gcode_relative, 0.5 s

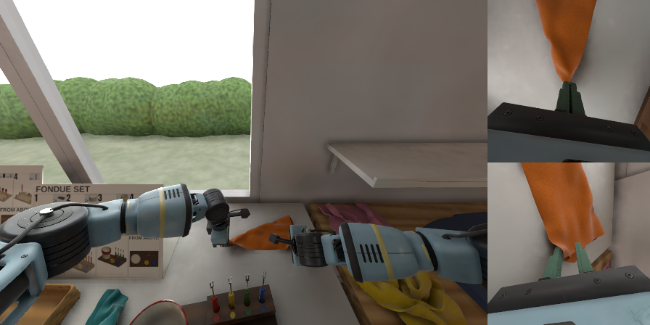R 581 -180 33, 64 -5 -76, 77 2 64, 25. L 573 64 42, 14 -10 -99, -99 -1 -14, 2. Base. Head 0 29. Camera 193 0 576, 88 0 -48, 0 -100 0

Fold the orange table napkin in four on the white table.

T1 G91 G1 X3.8 Y-0.1 Z5.1 A0.0 B0.0 C0.0 S16.2
T2 G91 G1 X0.0 Y0.0 Z0.0 A0.0 B0.0 C0.0 S0.0
